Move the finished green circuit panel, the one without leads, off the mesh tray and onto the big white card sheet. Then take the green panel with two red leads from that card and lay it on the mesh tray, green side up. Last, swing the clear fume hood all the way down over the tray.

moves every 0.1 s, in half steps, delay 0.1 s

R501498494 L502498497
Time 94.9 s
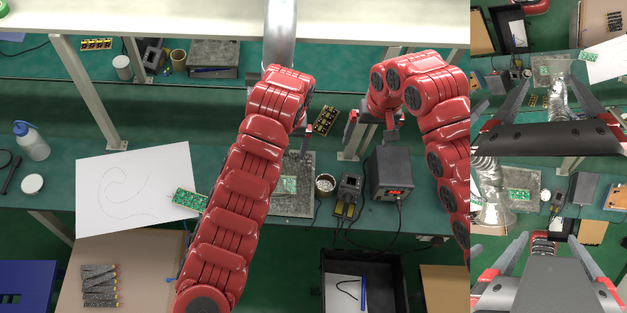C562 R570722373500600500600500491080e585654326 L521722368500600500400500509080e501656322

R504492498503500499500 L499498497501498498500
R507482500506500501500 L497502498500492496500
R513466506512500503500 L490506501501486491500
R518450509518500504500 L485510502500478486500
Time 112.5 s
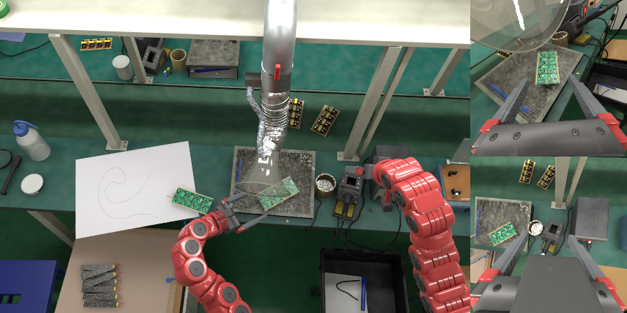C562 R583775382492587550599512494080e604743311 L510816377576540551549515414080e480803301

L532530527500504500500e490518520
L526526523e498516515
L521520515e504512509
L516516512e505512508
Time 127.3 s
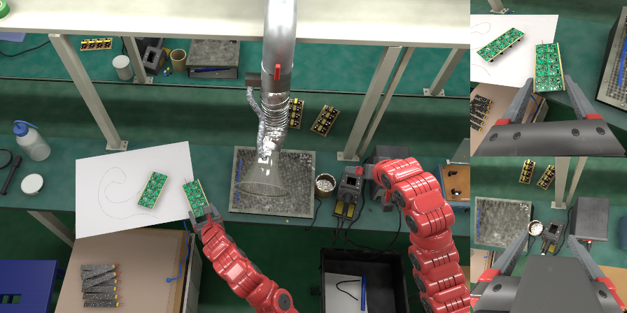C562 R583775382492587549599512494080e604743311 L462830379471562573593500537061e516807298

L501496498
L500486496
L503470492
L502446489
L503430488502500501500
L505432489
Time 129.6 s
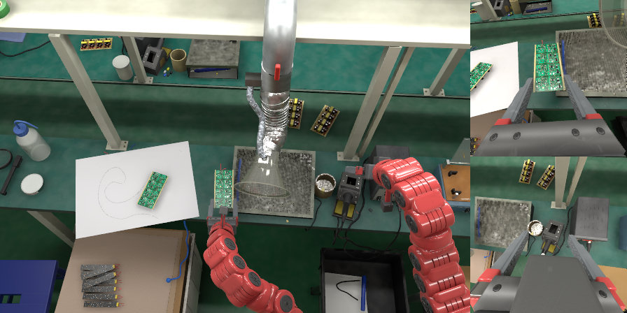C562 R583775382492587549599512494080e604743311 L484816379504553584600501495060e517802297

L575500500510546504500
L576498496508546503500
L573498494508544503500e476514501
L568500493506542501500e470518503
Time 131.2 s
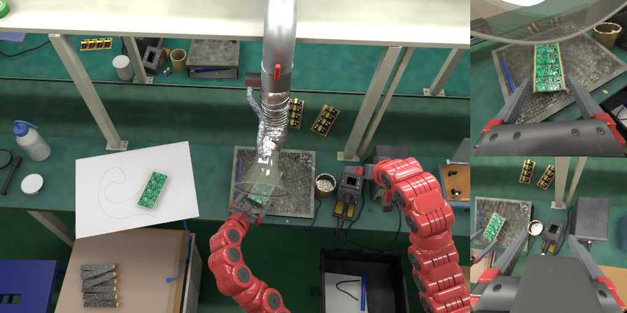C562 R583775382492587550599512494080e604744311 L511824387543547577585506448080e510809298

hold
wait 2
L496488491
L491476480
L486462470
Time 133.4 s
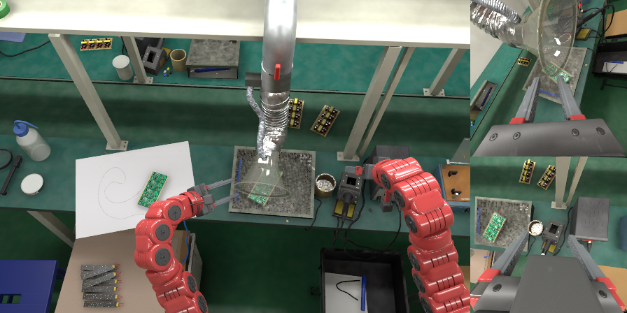C562 R583775382492587550599512494080e604744311 L491783375570552549530540414034e454776302

L516374456511530524500
Re500500504 L518382460510528522500e470360495
Re500500504 L516394463509524520500e482374496
Re501500503 L514420471508518514500e490404496
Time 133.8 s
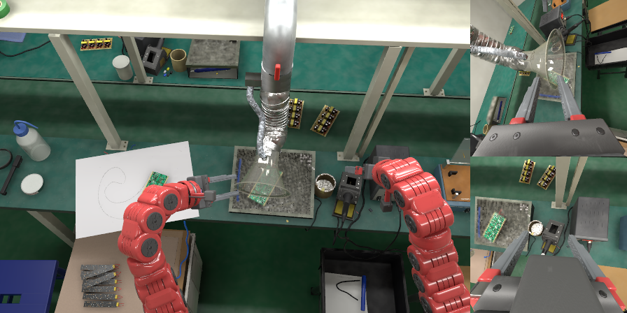C562 R583775382492587550599512494080e604744311 L493763368570559540509548413034e446753301

L509442478506512509500
L506466487504508505500
hold
L504494498500502500500
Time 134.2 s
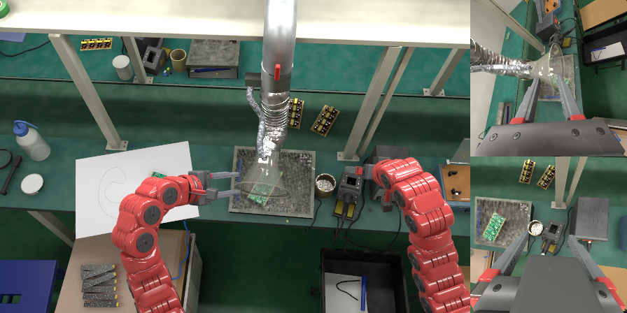C562 R583775382492587549599512494080e604744311 L494754365569562537500551414034e445740300

hold
hold
hold
L512508503500500500490
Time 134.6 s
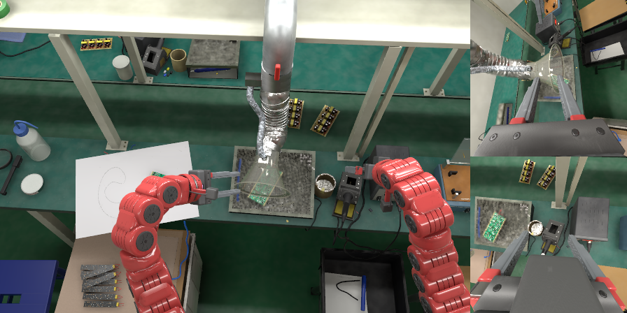C562 R583775382492587549599512494080e604744311 L495754365569562537500551414034e445740300

L524518508
L535526512
L538530514
L535526515
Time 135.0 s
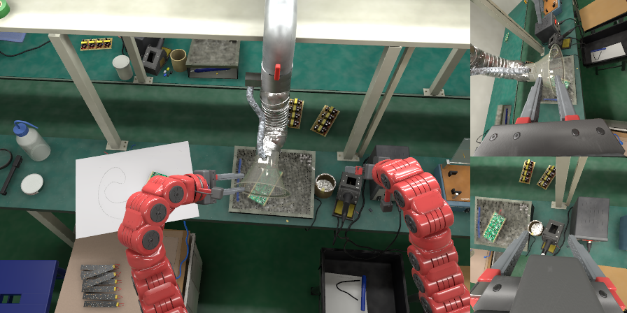C562 R583775382492587549599512494080e604744311 L498757367569562536500551414024e447742301

L530520512
L519510507
hold
hold
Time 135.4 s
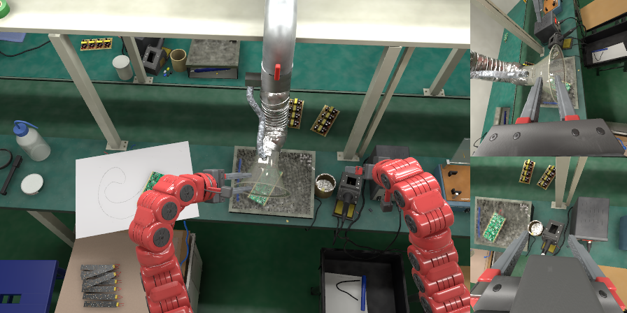C562 R583775382492587549599512494080e604744311 L503761369569562536500551414024e451745303

L501498498500500500482
hold
hold
hold
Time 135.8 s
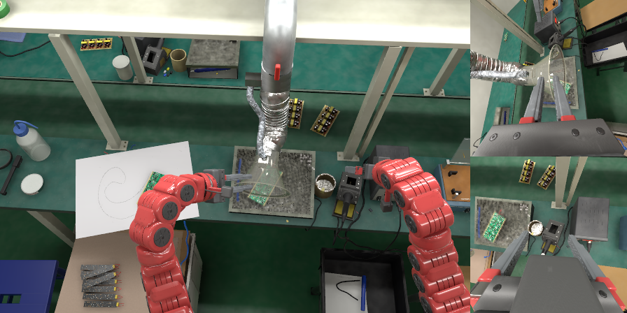C562 R583775382492587549599512494080e604744311 L503761369569562536500551414010e451745303

L502494501503498499500
hold
L502494501503498499497
hold
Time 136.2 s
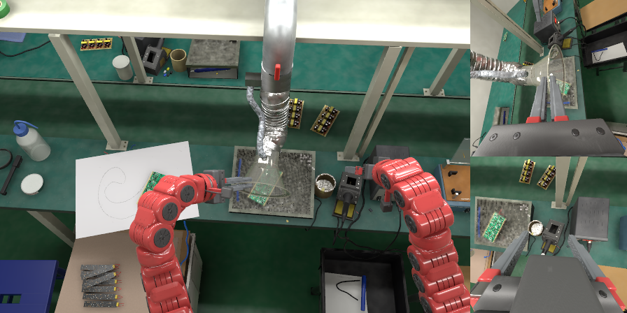C562 R583775382492587549599512494080e604744311 L503761369569562536500550414005e451746303

hold
L501500506507500500505
L503508514512500500500
L504520524517500499500
L505530534523500498500
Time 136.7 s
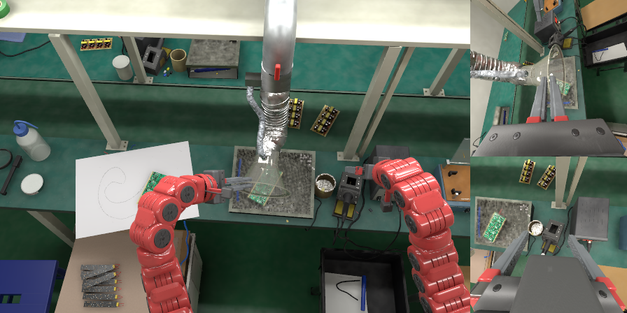C562 R583775382492587550599512494080e604744311 L503761369569562537501551414005e451747303

L506536546527500498500
L507540554533500497500
L508540562537500497500e537588516
L509540565537500497500e542594527
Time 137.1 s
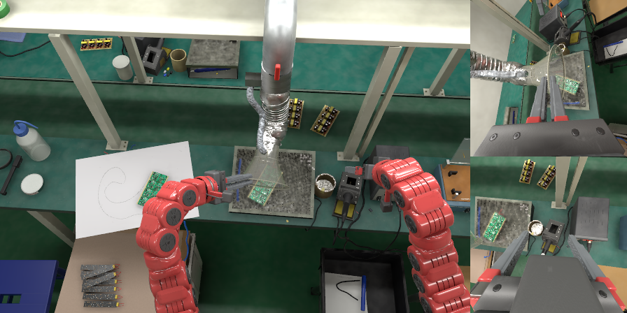C562 R583775382492587550599512494080e604744311 L503768375570555545501562422005e454757304

L510538567537500497500e539584524
L511534568535500496500e536576522
L510526563533498497500e527558517
L509520553529498499500
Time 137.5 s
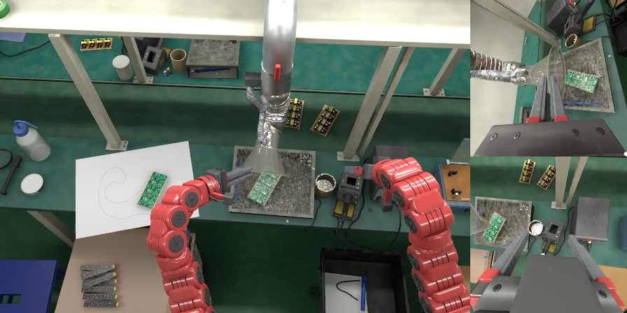C562 R583775382492587550599512494080e604744311 L504775386571544554502576435005e460771307

L508512543522498499500
L508506533519500500500
L508504529514500500500
L508502524514500500500
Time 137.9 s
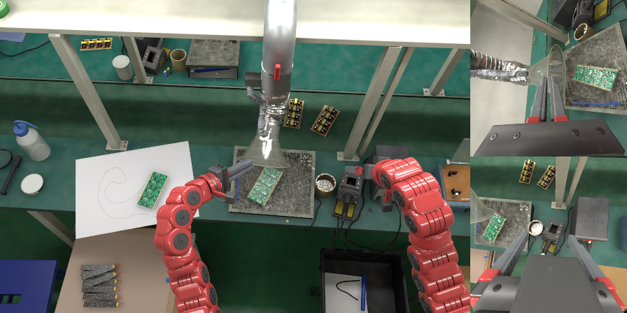C562 R583775382492587550599512494080e604744311 L505779393572536560504583445005e462778309

L508500521512500500500
L507498519512500500500
L506498513
L506496509
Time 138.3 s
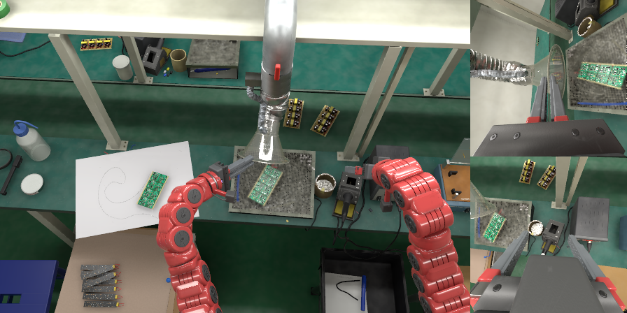C562 R583775382492587550599512494080e604744311 L505780397572532561504586450005e463779310

hold
hold
L503496502
L501498498504498500519
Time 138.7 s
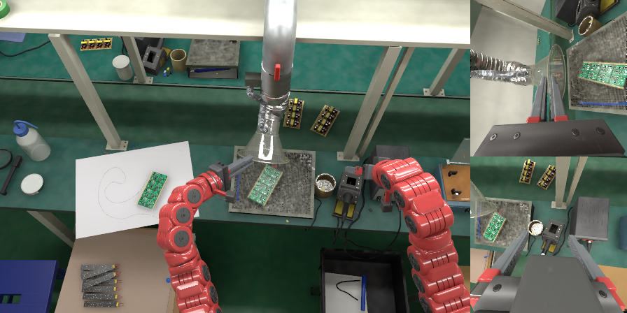C562 R583775382492587550599512494080e604744311 L505780397572532562504587451005e463780311

L499498497
hold
L499496497
L499494494
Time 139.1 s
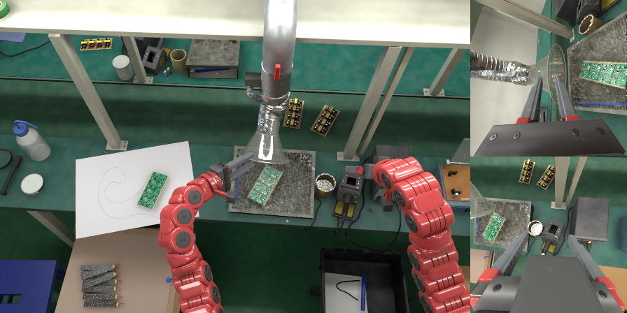C562 R583775383492587549599512494080e604744311 L505780397572531563504588452024e464781310

L492492490500500500500
L483490482500500500540
L468482468500500500540
L456478454500500500540
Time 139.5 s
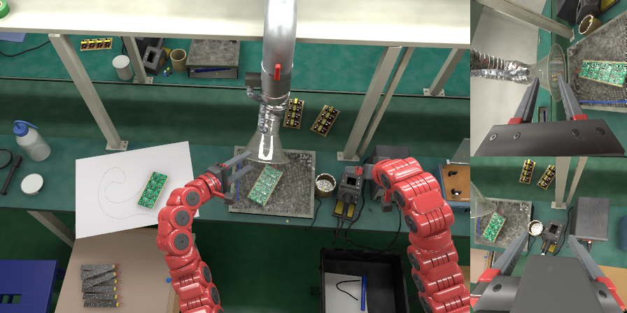C562 R583775382492587549599512494080e604744311 L503779395572531563504588452045e463781310

L443472436500502500528
L437470427
L441472425500502500500
L449476430
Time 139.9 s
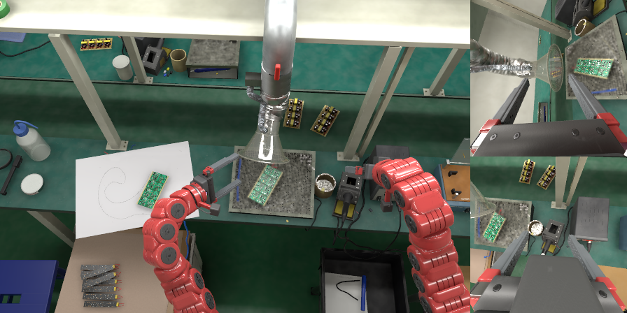C562 R583775382492587549599512494080e604744311 L493775386571530563505588453080e458783305

L464482444
L474484458
hold
L494494487
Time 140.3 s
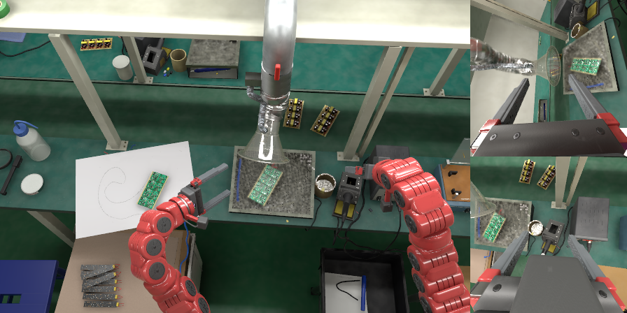C562 R583775382492587549599512494080e604744311 L487773377571531563504588452080e454783300

hold
hold
hold
hold
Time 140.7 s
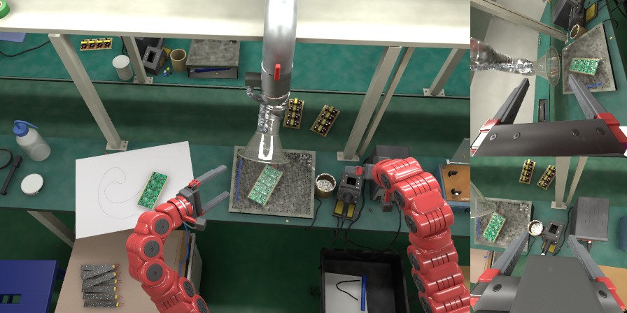C562 R583775382492587549599512494080e604744311 L486772376572531562504588452080e453783299

hold
L503496499
hold
hold
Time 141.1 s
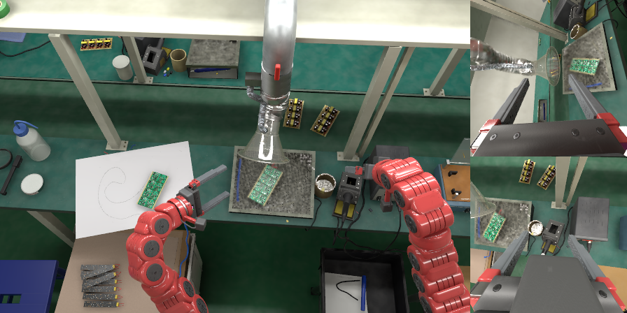C562 R583775382492587550599512494080e604744311 L486772376572531562504588452080e452783299

hold
hold
hold
hold
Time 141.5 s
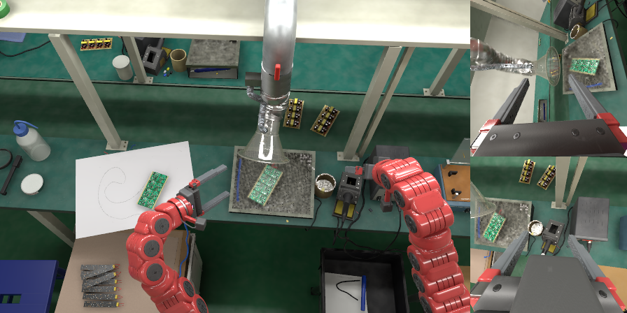C562 R583775382492587550599512494080e604744311 L486772376572531562504588452080e453783299

done
